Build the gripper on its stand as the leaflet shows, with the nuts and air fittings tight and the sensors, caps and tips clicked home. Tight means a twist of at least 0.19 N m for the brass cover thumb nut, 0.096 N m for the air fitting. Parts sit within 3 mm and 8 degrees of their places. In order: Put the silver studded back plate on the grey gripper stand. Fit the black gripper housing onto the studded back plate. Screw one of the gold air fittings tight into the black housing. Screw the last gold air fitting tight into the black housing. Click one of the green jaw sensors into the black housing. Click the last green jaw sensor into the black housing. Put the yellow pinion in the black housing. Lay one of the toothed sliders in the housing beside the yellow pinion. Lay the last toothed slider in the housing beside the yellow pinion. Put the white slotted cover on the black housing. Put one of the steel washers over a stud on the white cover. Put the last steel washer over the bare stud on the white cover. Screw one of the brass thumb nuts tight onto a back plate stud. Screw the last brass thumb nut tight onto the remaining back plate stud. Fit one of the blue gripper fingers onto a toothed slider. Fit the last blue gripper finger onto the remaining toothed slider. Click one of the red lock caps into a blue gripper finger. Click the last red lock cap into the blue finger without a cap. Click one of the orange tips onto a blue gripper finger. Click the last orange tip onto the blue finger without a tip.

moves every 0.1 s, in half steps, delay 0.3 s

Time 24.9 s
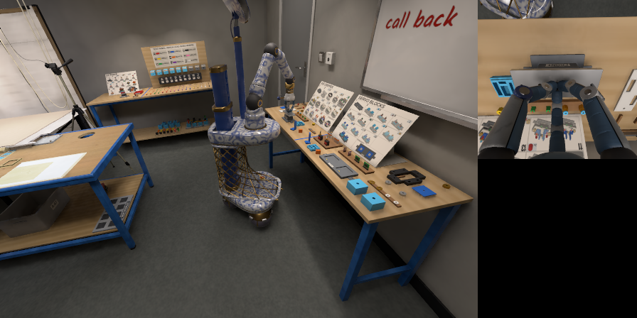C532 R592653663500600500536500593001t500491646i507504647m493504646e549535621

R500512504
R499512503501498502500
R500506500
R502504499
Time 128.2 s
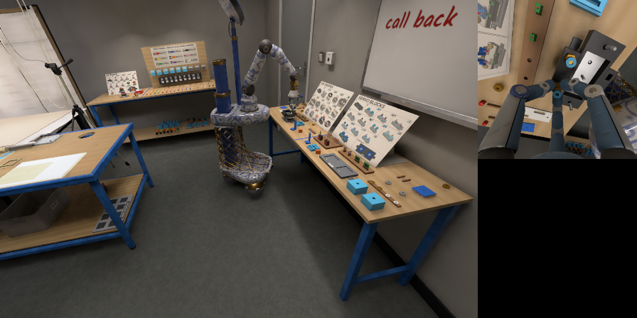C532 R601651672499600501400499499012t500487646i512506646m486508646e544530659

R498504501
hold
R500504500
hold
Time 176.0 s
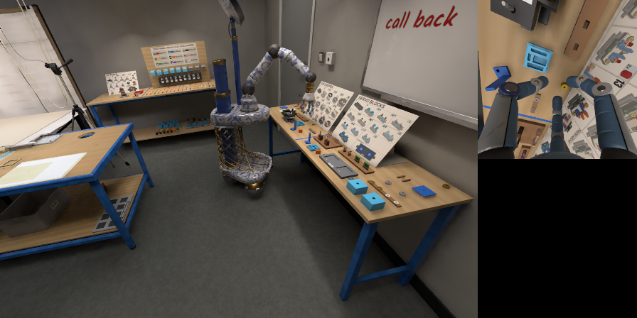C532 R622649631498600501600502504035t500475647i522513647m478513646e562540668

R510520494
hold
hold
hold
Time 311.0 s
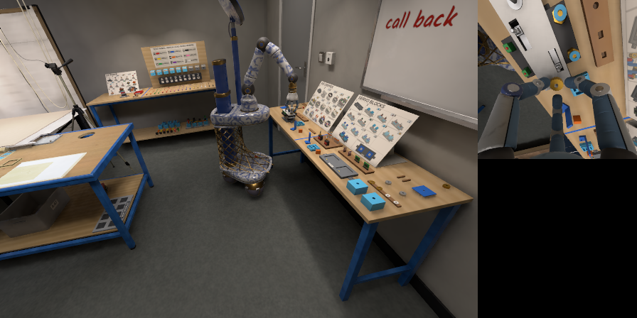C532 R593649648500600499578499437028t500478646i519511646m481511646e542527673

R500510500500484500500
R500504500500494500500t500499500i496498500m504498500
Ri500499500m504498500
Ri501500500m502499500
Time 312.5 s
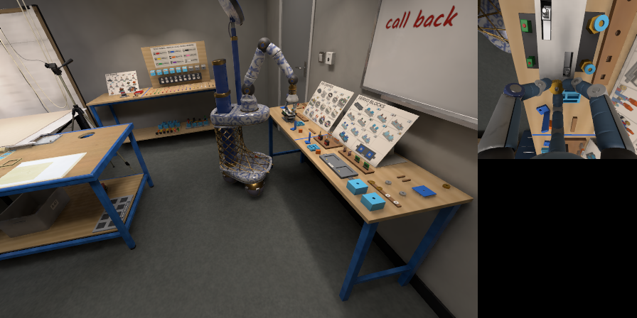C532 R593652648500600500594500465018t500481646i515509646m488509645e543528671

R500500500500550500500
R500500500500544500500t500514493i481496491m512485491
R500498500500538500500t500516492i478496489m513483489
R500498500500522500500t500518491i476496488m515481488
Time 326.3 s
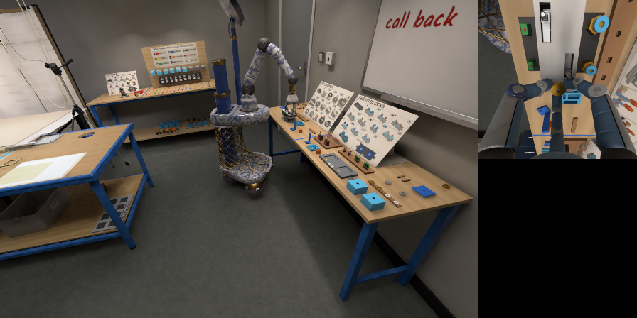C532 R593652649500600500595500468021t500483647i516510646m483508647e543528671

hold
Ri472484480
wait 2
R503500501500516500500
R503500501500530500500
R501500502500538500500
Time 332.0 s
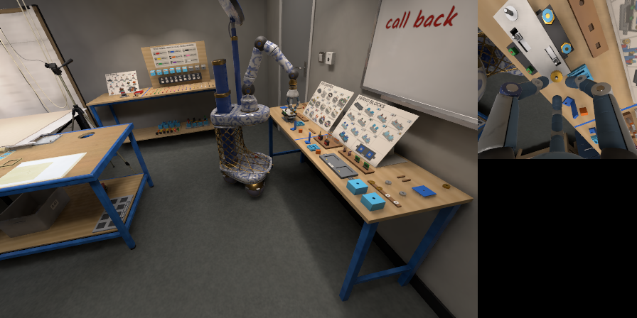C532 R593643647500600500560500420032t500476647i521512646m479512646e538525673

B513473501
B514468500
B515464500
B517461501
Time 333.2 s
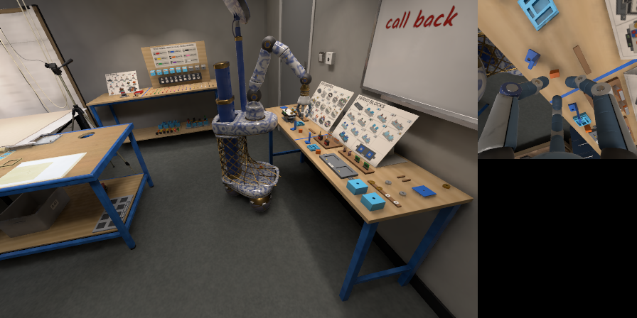C532 R603643596500600500560500420032t500476647i521512646m479512646e547525625

B528437501
B529436500
B529434500
B529433501
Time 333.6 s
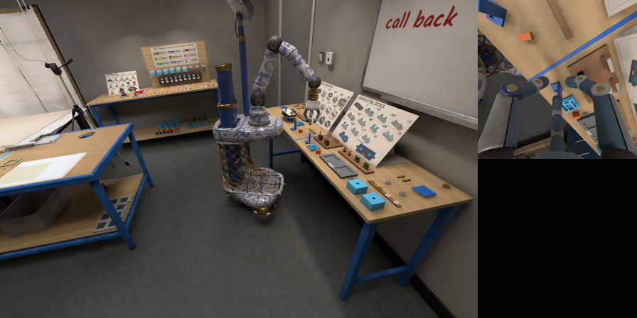C532 R608643568500600500560500420032t500476647i521512646m479512646e552525597

B530433501
B531432501
B530432501
B530433501
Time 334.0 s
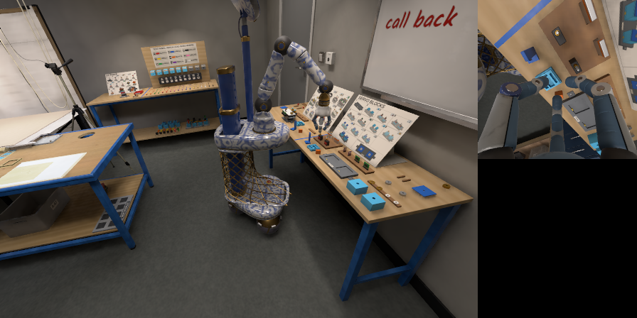C532 R614643536500600500560500420032t500476647i521512646m479512646e558525566

B530434501
B529434501
B529435501
B528436501
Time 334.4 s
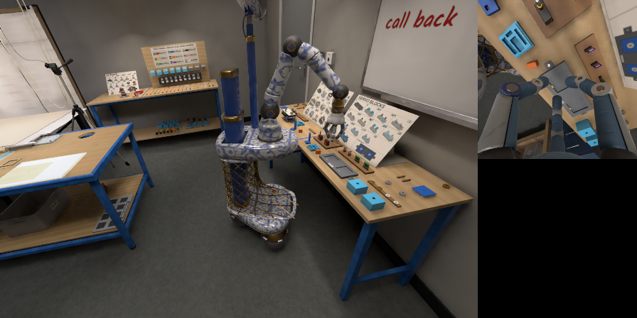C532 R620643505500600500561500420032t500476647i521512646m479512646e564525533

B527438501
B526441500
B526443500
B525445501
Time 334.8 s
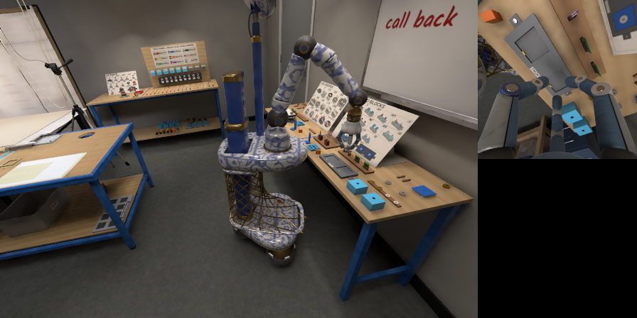C532 R626643474499600500561500421032t500476647i521512646m479512646e570525503

B523448501
B522451501
B521454501
B519457500
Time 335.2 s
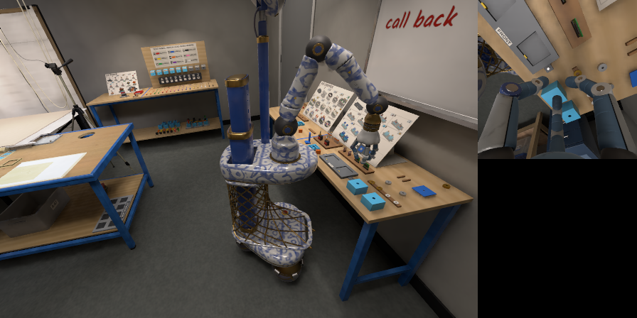C532 R631643448500600500561500421032t500476647i521512646m479512646e575525475

B517460500
B515464501
B514469501
B513473500
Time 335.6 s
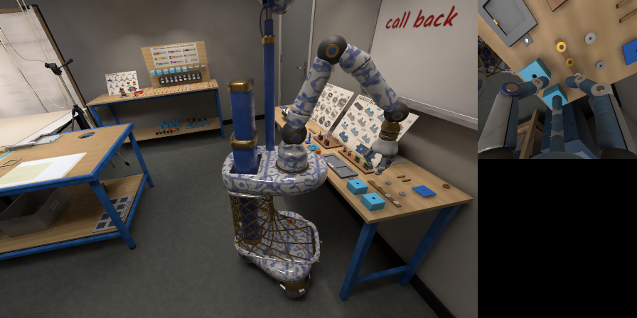C532 R636643426500600500561500421032t500476647i521512646m479512646e580525453

B511476500
B508480500
B506485500
B505490500
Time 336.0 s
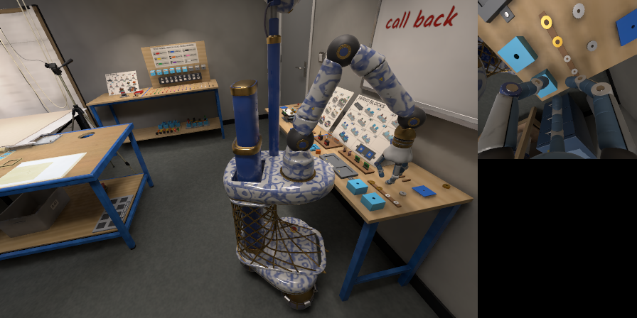C532 R639643412499600500561500421032t500476647i521512646m479512646e583525438

B503494500
hold
hold
hold
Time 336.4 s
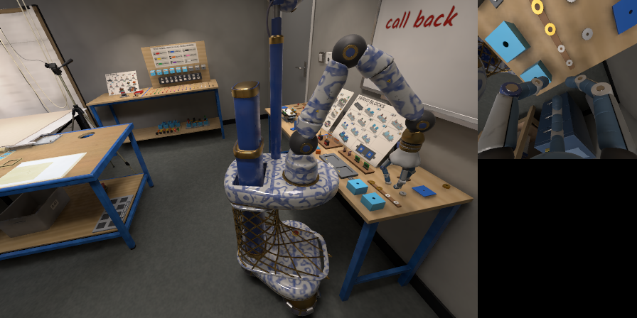C532 R640643406500600500561500421032t500476647i521512646m479512646e584525431

hold
R515500505501494497500t500501500m501500500
R532502511500488496500
R556504519498480492500
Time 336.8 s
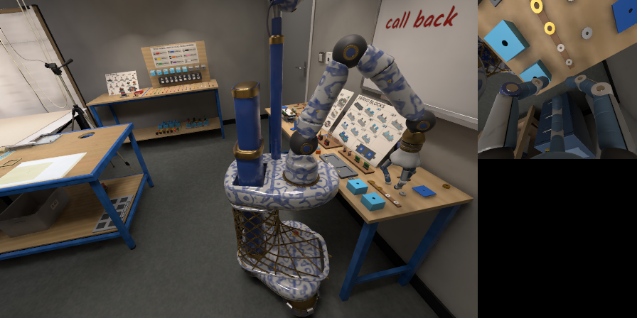C532 R640643406500600500561500421032t500476647i521512646m479512646e584525430

R578506527497472488500
R595508533496464486500
R606508536495460484500
R612508537494460483500
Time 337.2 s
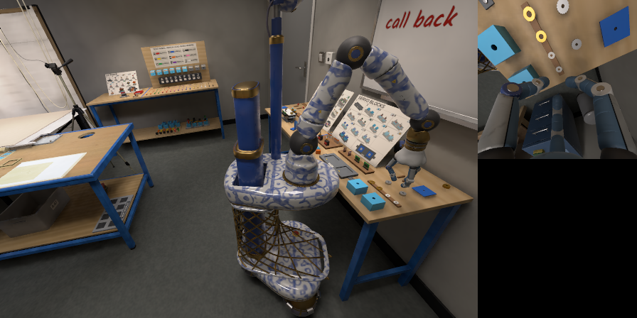C532 R649643409504600499570497429031t500477647i521512646m480512646e588527430

R613508539494460483500
R613508539491460482500
R609510536491460482500
R597514532491462482500
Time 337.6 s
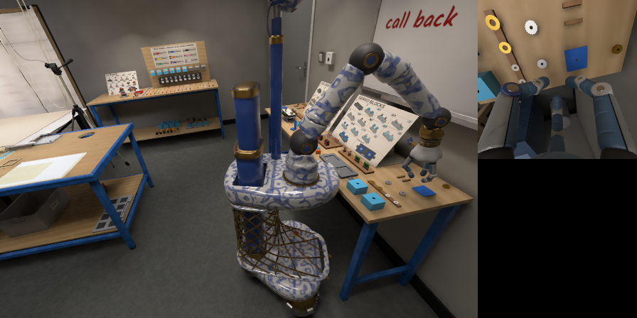C532 R673646416515599498587486453031t500477647i521512646m480512646e599532431

R579520526491468485500
R554524519493476488500
R527524509495486491500
R511514503497494495500
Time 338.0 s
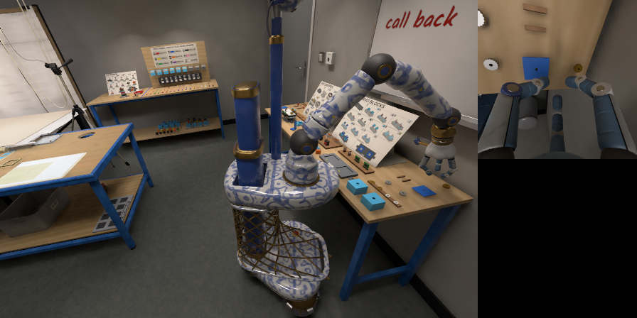C532 R696649423526597497595474481031t500477647i521512646m480512646e611541432

hold
hold
hold
hold
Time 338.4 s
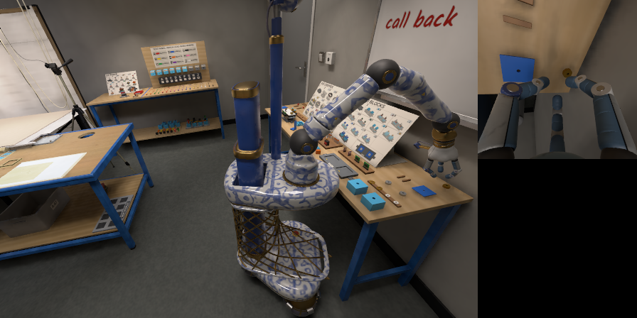C532 R702653425530595496595469490031t500477647i521512646m480512646e616545433

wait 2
R513496502502504499500
R529498501504510500500
R540516501507516500500
R542534503509522499500
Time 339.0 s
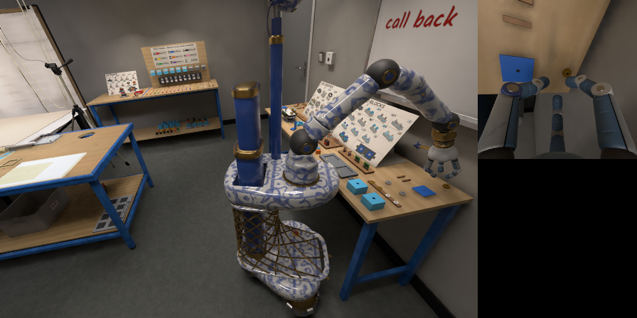C532 R702653425531595496595469490031t500477647i521512646m480512646e616545433

R530538503506518499500
R514530501503512498500
R507516500
hold
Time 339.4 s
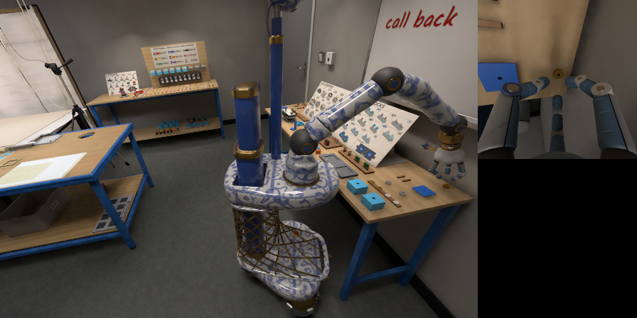C532 R711657425530595497592470476031t500477647i521512646m480512646e622552433

hold
hold
hold
hold
hold
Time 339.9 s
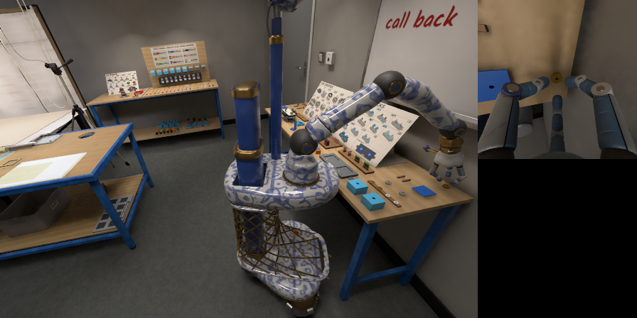C532 R712660425531595497591469472031t500477647i521512646m480512646e624555434

R503512498
R509526499
R513532499
R512530500t500503500i498499500m502499500
R506522499t500506500i496498500m504498500
R504512500i496498500m504498500
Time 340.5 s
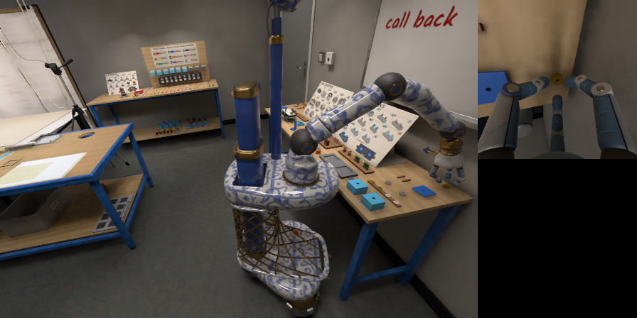C532 R713663425531595497591470472031t500477647i521512646m480512646e626557434

Rt500505500i496498500m504498500
Ri496498500m504497500
Rt500503499i497498499m503498499
Rt500505497i495497497m505497497
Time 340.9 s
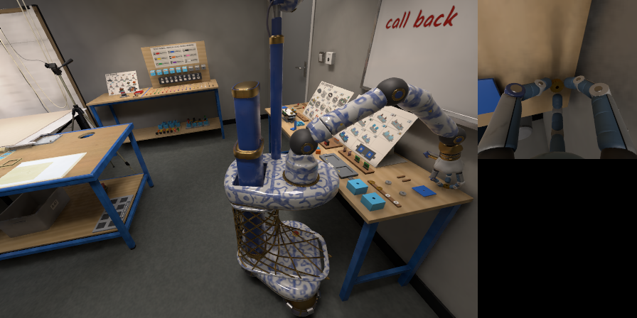C532 R715668425531595497591470472024t500482647i518510647m483510647e628561433

Rt500503498i497498498m503498498
Rt500503499m503498499
Ri499499500
hold
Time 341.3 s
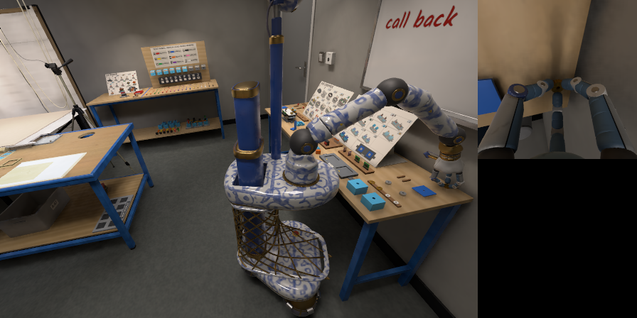C532 R715668425531595497591469473015t500485646i513508646m486508646e628561433

hold
hold
R491502501
R484502501
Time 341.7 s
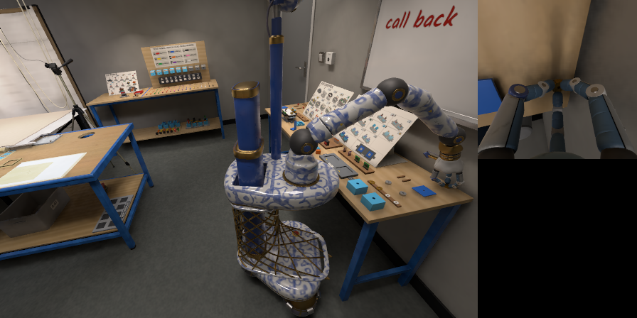C532 R715668425531595497591469473013t500487646i512507645m487508646e628561433

R482500502
R482500502i498499499
R479502501
R479502501
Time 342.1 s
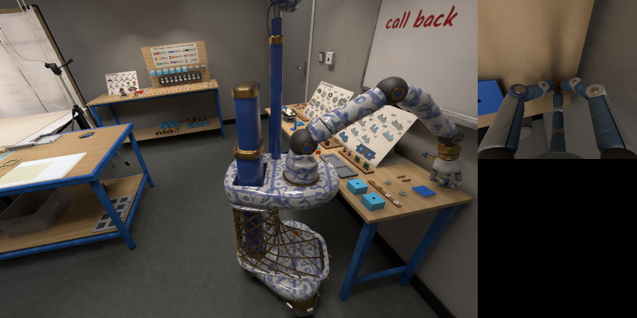C532 R713668425531595497591469473013t500487646i513507645m487509646e628560434

R482502502
R482502502
R482502502t500502499i497499499m503497498
R482502502
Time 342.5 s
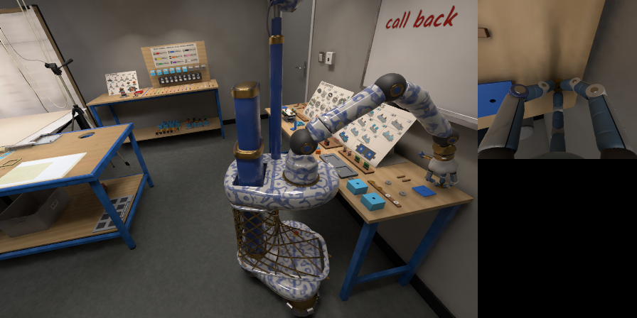C532 R709668425532595497591469473013t500487646i513507645m487509646e626557434

R488502500
hold
hold
hold
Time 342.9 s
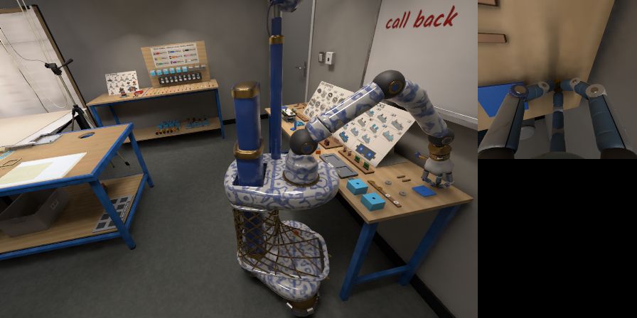C532 R705668426531595497591469473013t500488645i513507645m487509646e624554434

Rt500498500i500500499m500498499
Rt500493501i504502500m496501500
Rt500490501i507504501m493502501
Rt500491501i508504502m492503501
Ri505503501m494502501
R500496500i502501501m498501501
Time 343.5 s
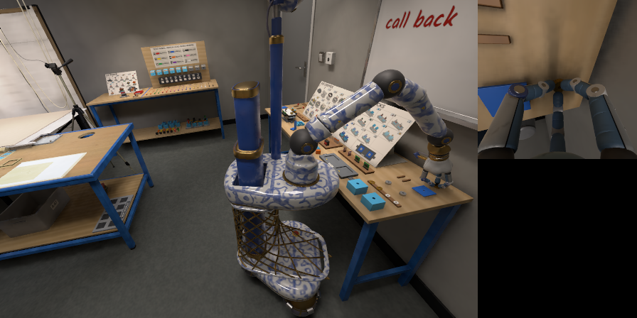C532 R704668426531595497591469472015t500485645i513508645m487509645e624554434

R497486499
R494472499
R497452499
R500438500498496501500t500497501i503501500m498502500
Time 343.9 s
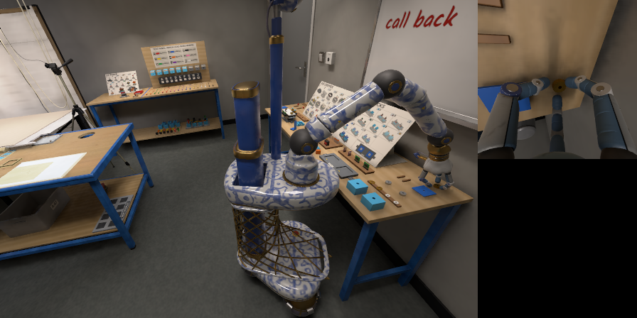C532 R704668426531595497591469472031t500477646i520512646m479511646e624554434

R503440501491472505500t500496501i504502500m497502500
R504454500485446509500t500497500i503502500
R503484498481426512500
R501508497481412514500
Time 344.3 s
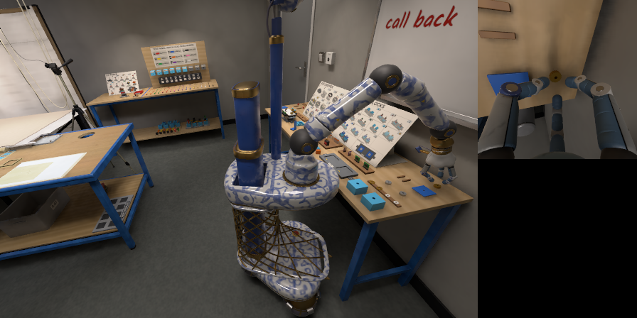C532 R704659426531595497591469474032t500476646i521512647m479512647e619549434

R499518498481406514500
R501518497482406513500
R500518500486408511500
R500518500487412510500
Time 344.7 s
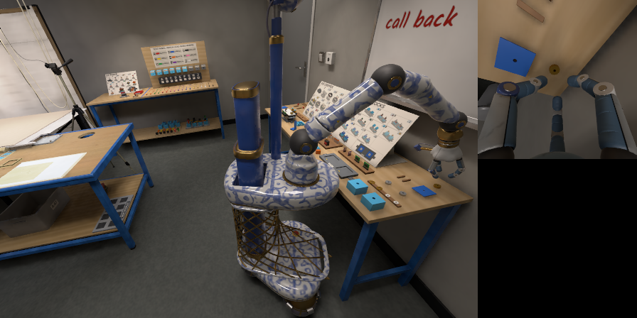C532 R704654426523597499593478528038t500473647i523514647m477513647e620550428

R502514499491432508500
R502508499496456505500
R500504500499478503500
hold
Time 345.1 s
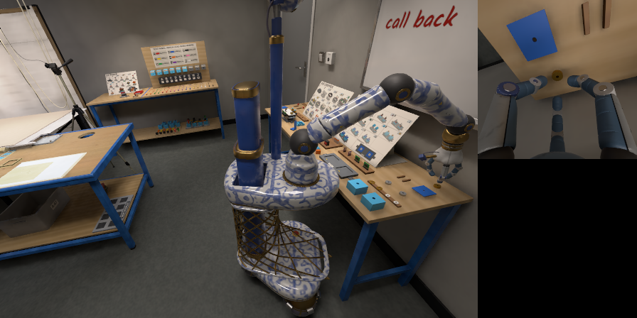C532 R704658426513599501554492584038t500473646i523514647m477513647e624556422

hold
R499500498500500500500
hold
hold
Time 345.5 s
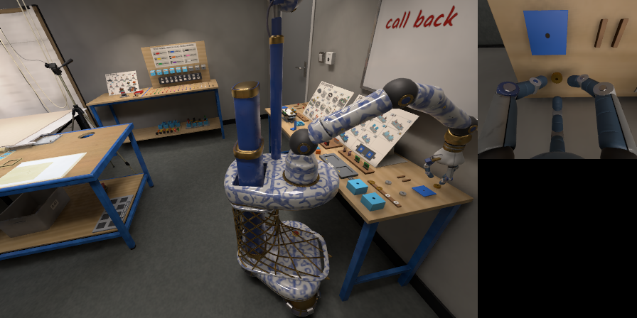C532 R704660426510599502535494593038t500473646i523514647m477513647e625559420

hold
R501512502499500498500
R504526500500500496500
R506536499501500494500
R506538499t500503500i497498500m503498500
R504530500t500508500i492495500m508495500
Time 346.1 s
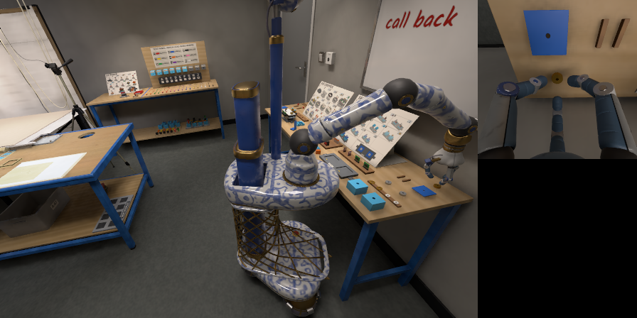C532 R704661425511599502535495594038t500473646i523514647m477513647e626559420

R503520501t500512500i489494500m511494500
R501508502t500502499i497498498m504498498
Rt500505498i492496496m508495496
R500502500t500504498i493496496m507496496
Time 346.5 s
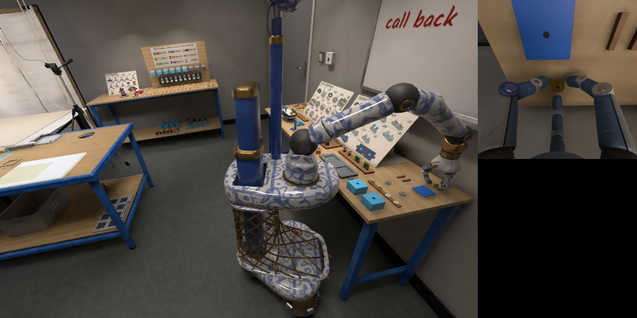C532 R705668425513599502535493594032t500476647i521512647m479512647e628563419

Rm507496497
hold
R500500500t500505498i493496497m507496497
Rt500503499i495497498m505498498
